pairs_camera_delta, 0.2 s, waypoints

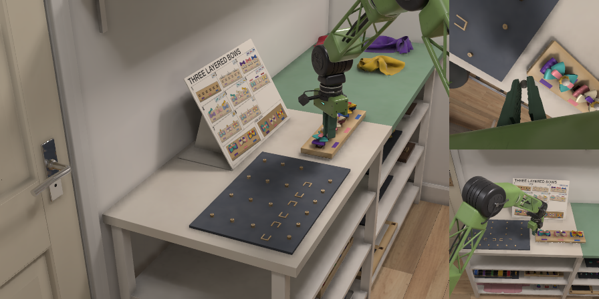R 305 -35 1891, 4 90 44, -40 -39 83, 13. Base. Camera 910, -3 -89 -45

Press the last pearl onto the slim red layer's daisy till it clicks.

position x=+17 y=-25 z=+42 rotation rx=+0.2 ry=+0.1 rz=+0.0 grip=-13 | base forward=+0 left=+0 turn_left=+0.0
